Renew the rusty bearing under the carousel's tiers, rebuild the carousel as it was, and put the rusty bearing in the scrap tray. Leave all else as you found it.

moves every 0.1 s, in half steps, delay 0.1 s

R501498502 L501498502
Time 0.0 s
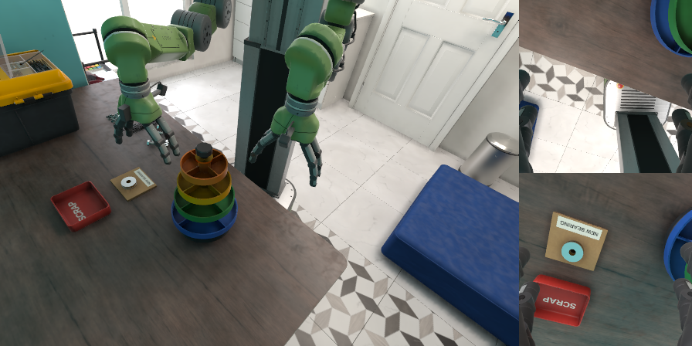C544 R442620391500600500592500460126t518426647i518574647m482574647r482426647e460572465 L527606370500600500409500540126t518574647i518426647m482426647r482574647e551570438

R501494502 L501494502
R501482502e499482498 L501480502e499484498
R501464502e499468498 L501464502e499468498
R499450503e499458498 L499452503e499454498
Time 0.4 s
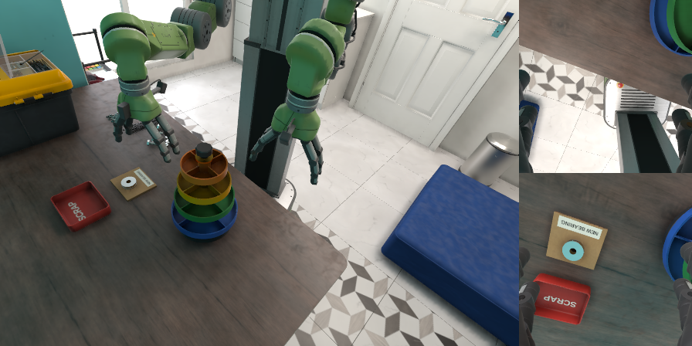C544 R442616391500600500592500460126t518426647i518574647m482574647r482426647e460568465 L527602369500600500409500540126t518574647i518426647m482426647r482574647e551566438

R499450503e499454498 L500450504e499452498
R501452502e499452498 L502452504e499454498
R501454502e499454498 L501454502e499456498
R501456502e499458498 L500456500e499456498
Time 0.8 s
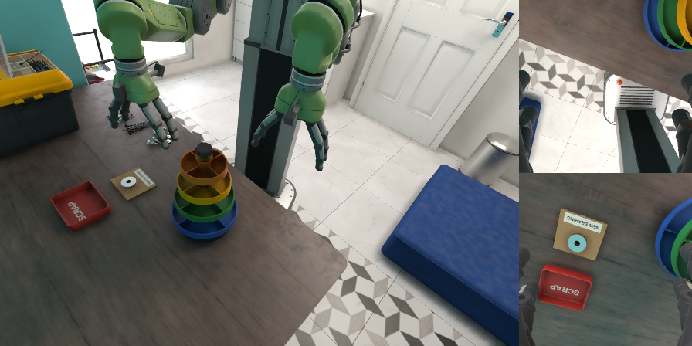C544 R442605391500600500592500460126t518426647i518574647m482574647r482426647e460558465 L527591370500600500409500540126t518574647i518426647m482426647r482574647e551556438

R501458502e499458498 L501458502e499458498
R501464502e500460500 L501462502e499464498
R499476503e498470501 L499476503e498476501
hold
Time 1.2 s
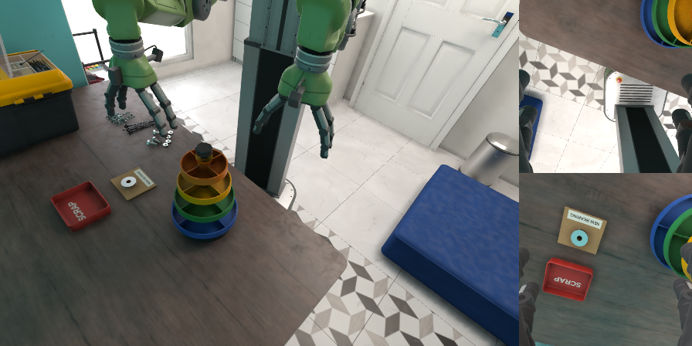C544 R442598391500600500592500460126t518426647i518574647m482574647r482426647e460550465 L527584369500600500409500540126t518574647i518426647m482426647r482574647e551548438

hold
hold
R501498502
hold
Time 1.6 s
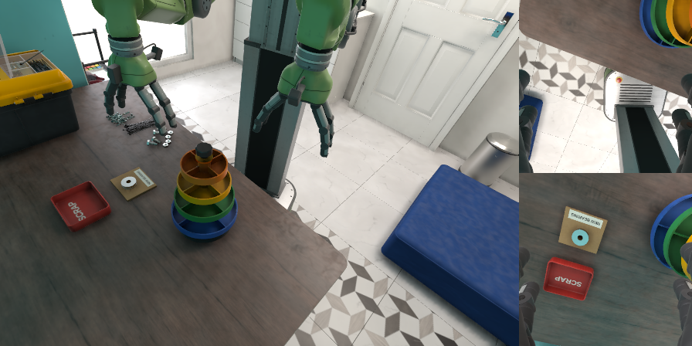C544 R442598391500600500592500460126t518426647i518574647m482574647r482426647e460550465 L527584369500600500409500540126t518574647i518426647m482426647r482574647e551548438

R498496505 L497498503t500495500i500505500m500505500r500495500
R494494511 L489496505500502500500t500489500i500511500m500511500r500489500
R484488523 L472494506500506500500t500489500i500512500m500512500r500488500
R468482536 L452490506500510500500t500491500i500511500m500511500r500489500
R456476548 L432488509500514500500t500493500i500511500m500511500r500489500
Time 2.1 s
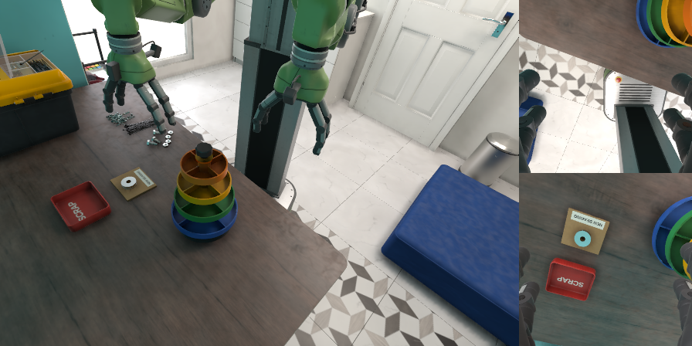C544 R440596394500600500592500460126t518426647i518574647m482574647r482426647e459549468 L523584370500600500410500543108t518562647i518438647m482438647r482562647e549547437

R446470559 L412486513498518501500t500495500i500511500m500511500r500489500
R443468563 L401484514498518501500t500495500i500511500m500511500r500489500
R449472558 L396482513500520500500t500494500i500511500m500511500r500489500
R461478544 L396482512501520502500t500492500i500511500m500511500r500489500e450476476
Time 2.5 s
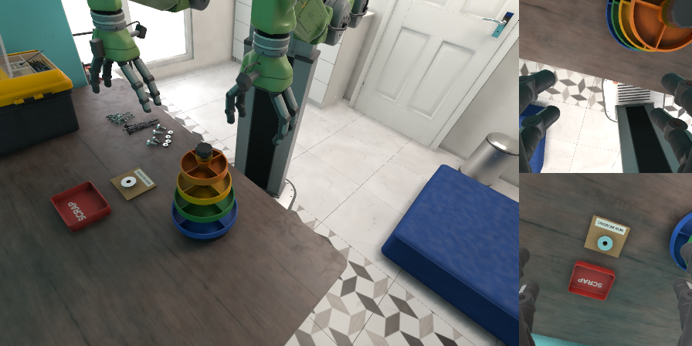C544 R428590406500600499592500460126t518426647i518574647m482574647r482426647e458546476 L503581372501600500416501554088t518555647i518451647m482451647r482549647e540544433

R475486528e496492506 L396484512499520503500t500491500i500512500m500512500r500489500e446472478
R488492516 L397484511499520503500t500491500i500512500m500512500r500488500
Re494532492 L398484513499520503500t500491500i500512500m500512500r500488500e444460481
L406484511499520503500t500492500i500510500m500510500r500489500e446456482
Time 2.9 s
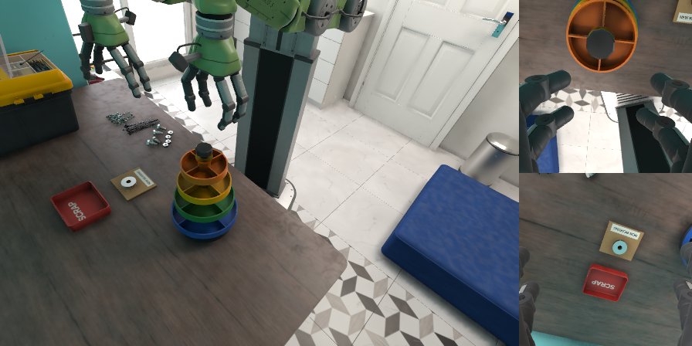C544 R423587412500600500592500460126t518426647i518574647m482574647r482426647e457548477 L481578374501600500426501567062t518544647i518465647m482465647r482535647e528537428

L419486510499516503500t500490500i500506500m500506500r500494500e451468484
L440486507499512503500t500488500i500504500m500504500r500496500e461482487
L464492507499508503500t500498499i500503499m500503499r500496499e475492489
L482496504499504503500t500492498i500514496m500514496r500486496e487498495
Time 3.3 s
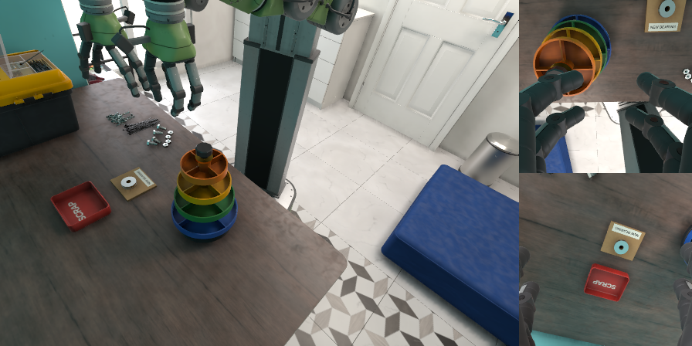C544 R423588411500600500592500460126t518426647i518574647m482574647r482426647e457549477 L464575376501600500433501575041t518531647i518473647m482473647r482527647e520531426

Lt500495500i500500499m500500499r500500499e497500497
Lt500492499i500508498m500508498r500492498
L504498500t500499501i500494502m500494502r500507502
hold
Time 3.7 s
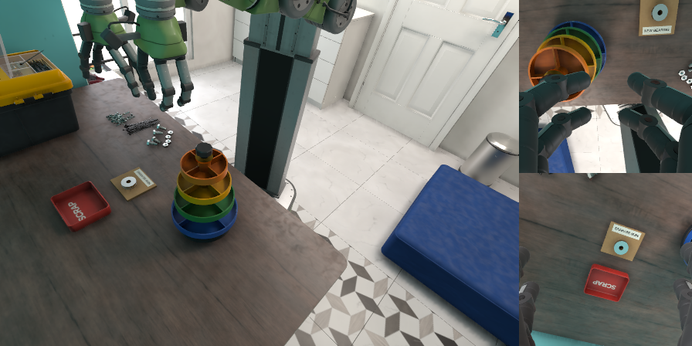C544 R423587411500600500592500460126t518426647i518574647m482574647r482426647e457549477 L463575376500600500434500575028t518525646i518481645m482481645r482519645e519531426

hold
hold
R503498503 L503498503
L506498504i500499500m500499500
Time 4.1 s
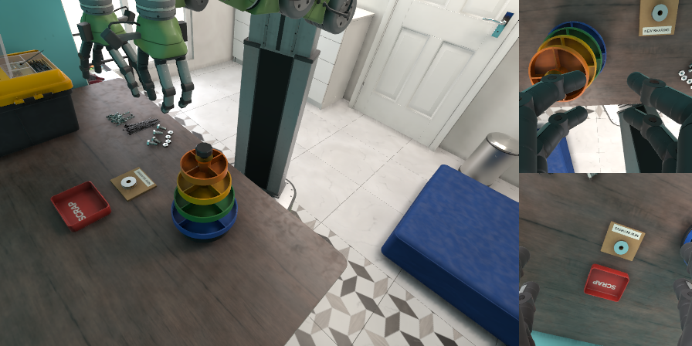C544 R423588411500600500592500460126t518426647i518574647m482574647r482426647e457549477 L463575376500600500434500575035t518526647i518475647m482475647r482526647e519531426

R503496503
L503498501
hold
hold
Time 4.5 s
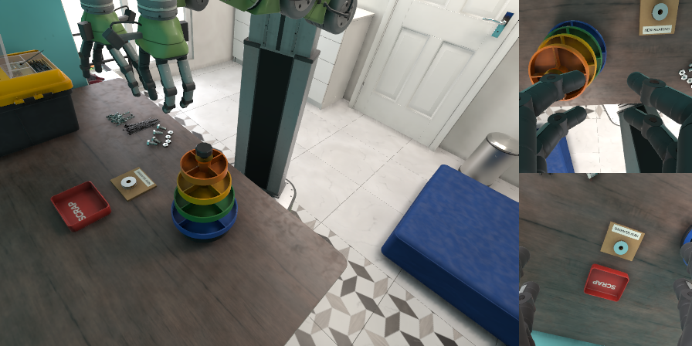C544 R423587412500600500592500460126t518426647i518574647m482574647r482426647e457549477 L463575376500600500434500575036t518526647i518474647m482474647r482526647e519531426

B501508500
B502522500
R508498499 B503536499
B503543499
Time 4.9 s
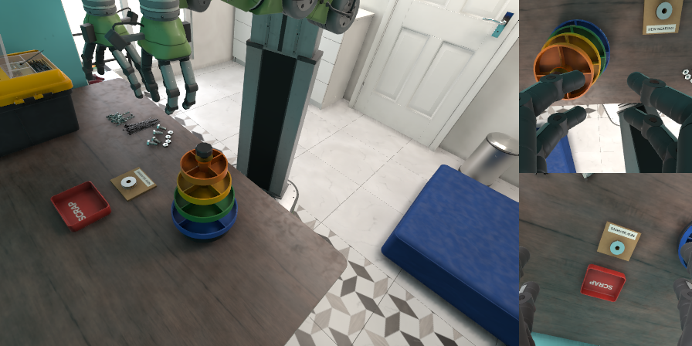C544 R429588409501600500591499460126t518426647i518574647m482574647r482426647e464549473 L468575373501600499434501575036t518526647i518474647m482474647r482526647e527531422

B503542500
B503532500
B502516500
hold
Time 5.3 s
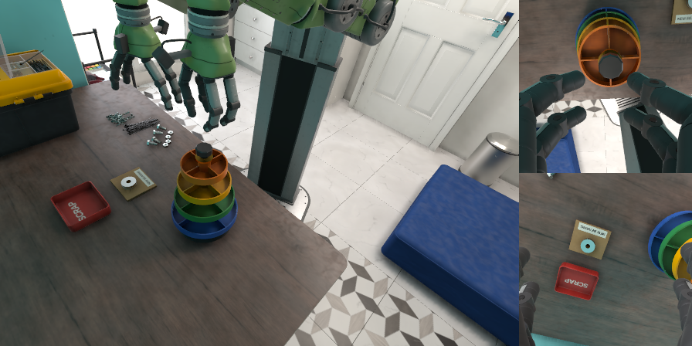C544 R446587399499600501591501460126t518426647i518574647m482574647r482426647e476549466 L486575364499600500434499575036t518526647i518474647m482474647r482526647e539531415

hold
hold
hold
hold
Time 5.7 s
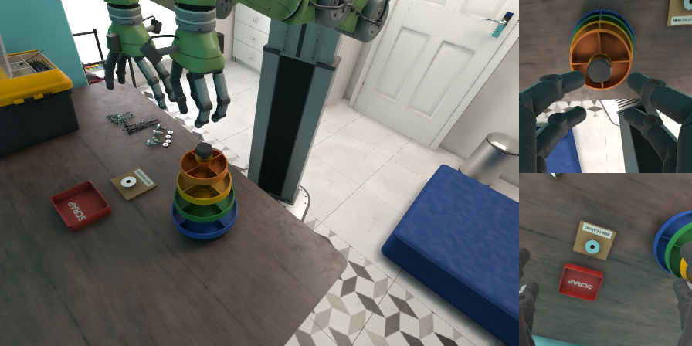C544 R440588402501600500591499459126t518426647i518574647m482574647r482426647e476549467 L480575367501600499434501575036t518526647i518474647m482474647r482526647e538531416

hold
hold
hold
hold
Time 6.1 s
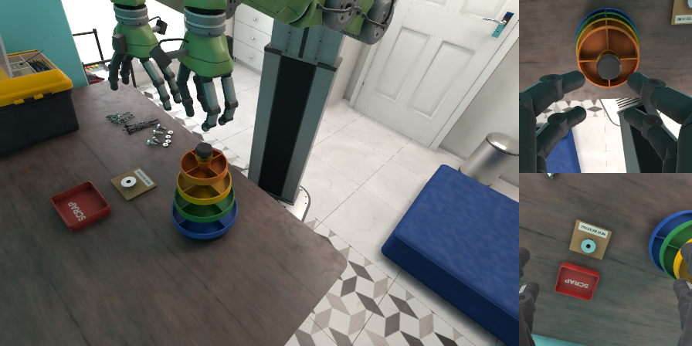C544 R443587401500600500591500460126t518426647i518574647m482574647r482426647e476549466 L483575365500600500434500575036t518526647i518474647m482474647r482526647e539531415

L496504506500504500500
L499514503500508500500
L503528501500516500500
L503538501500524500500
